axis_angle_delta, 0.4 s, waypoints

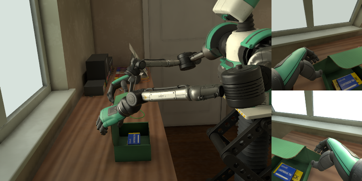R 579 -152 941, 3 57 -82, 100 -3 2, 34, tips 15 21 124, 21 70 125, 4 70 125, -12 71 121, -28 75 109. L 588 138 942, 0 -57 -82, -100 2 -2, 34, tips 15 -21 124, 21 -69 126, 4 -70 125, -12 -71 122, -28 -74 109. Base. Camera 495 1090 1371, 0 -96 -30, -100 2 -5

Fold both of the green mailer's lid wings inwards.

right position: -0.1 0.0 0.0; rotation: -0.36 -0.85 -0.38 0.1; gripper: 2.1; thumb: 0.0 0.6 0.0; index: 0.0 -0.8 0.0; middle: 0.0 -0.8 0.0; ring: 0.0 -0.6 0.0; little: 0.0 -0.8 0.0
left position: -0.1 0.1 0.0; rotation: -0.04 1.00 0.04 0.4; gripper: 2.0; thumb: -0.1 -0.6 0.0; index: 0.0 1.0 0.0; middle: 0.0 0.8 0.0; ring: 0.0 0.8 0.0; little: 0.0 0.8 0.0
base: 0.0 0.0 0.0
